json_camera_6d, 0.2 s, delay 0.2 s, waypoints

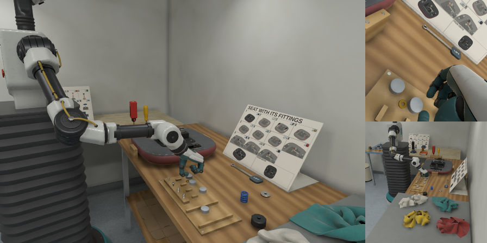R 34 217 920, -1 97 26, 89 -11 44, 12, tips 18 28 106, 17 66 107, 7 43 74, -10 40 66, -21 39 59. Base. Camera 473, 2 -97 -26
{"arm": {"position": [0.034, 0.217, 0.920], "rotation": [-0.456, -0.240, 0.857, 0.890, -0.107, 0.443], "gripper": 0.012, "thumb": [0.018, 0.028, 0.106], "index": [0.017, 0.066, 0.107], "middle": [0.007, 0.043, 0.074], "ring": [-0.010, 0.040, 0.066], "little": [-0.021, 0.039, 0.059]}, "base": [0.000, 0.000, 0.000]}

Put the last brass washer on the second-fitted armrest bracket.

{"arm": {"position": [0.035, 0.217, 0.920], "rotation": [-0.462, -0.239, 0.854, 0.887, -0.108, 0.449], "gripper": 0.013, "thumb": [0.017, 0.027, 0.106], "index": [0.017, 0.066, 0.107], "middle": [0.007, 0.043, 0.074], "ring": [-0.010, 0.040, 0.066], "little": [-0.021, 0.039, 0.058]}, "base": [0.000, 0.000, -0.001]}
